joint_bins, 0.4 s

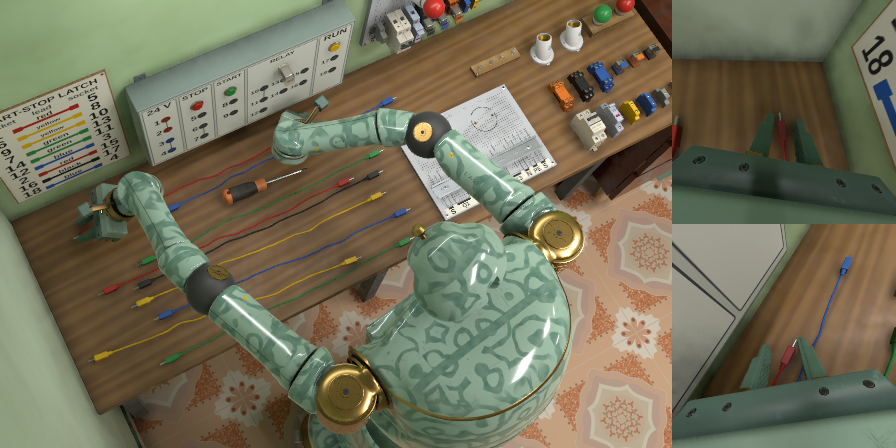R joints 99 -2 -122 54 -142 102 -88, 650 -135 833, 33 -59 -74, -87 -50 1, 37. L joints 95 17 -127 30 -125 73 -106, 723 424 832, 28 61 -74, 91 -42 0, 27. Torso joints 256. Base. Camera 17 493 2606, 21 -27 -94, -60 -79 10

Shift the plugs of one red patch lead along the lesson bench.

117 123 127 111 128 120 127 86 106 108 142 74 134 117 105 63 128 128 128 128
